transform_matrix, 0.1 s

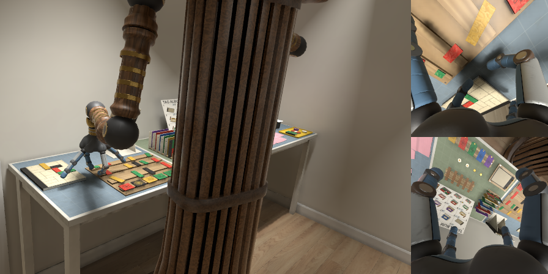R 533 -402 1247, 0 0 -100, 0 100 0, 195, tips 0 -110 179, 109 0 179, 0 109 179, -109 0 179. L 393 303 850, 2 -1 -100, -97 -24 -1, 51, tips 0 35 165, 146 0 157, 0 -35 165, -146 0 157. Base. Camera -937 681 1470, 77 -56 -29, -56 -82 11
right matrix: -1.000 0.000 -0.002 0.533 0.000 1.000 0.003 -0.402 0.002 0.003 -1.000 1.247; gripper: 0.195; thumb: 0.000 -0.110 0.179; index: 0.109 0.000 0.179; middle: 0.000 0.109 0.179; ring: -0.109 0.000 0.179
left matrix: 0.239 -0.971 0.017 0.393 -0.971 -0.240 -0.013 0.303 0.016 -0.013 -1.000 0.850; gripper: 0.051; thumb: 0.000 0.035 0.165; index: 0.146 0.000 0.157; middle: 0.000 -0.035 0.165; ring: -0.146 0.000 0.157
base: 0.000 0.000 0.000

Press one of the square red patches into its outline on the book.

right matrix: -1.000 0.000 -0.001 0.534 0.000 1.000 0.001 -0.402 0.001 0.001 -1.000 1.247
left matrix: 0.241 -0.970 0.012 0.345 -0.970 -0.242 -0.032 0.267 0.034 -0.004 -0.999 0.849; thumb: 0.000 0.036 0.166; index: 0.145 0.000 0.158; ring: -0.147 0.000 0.157
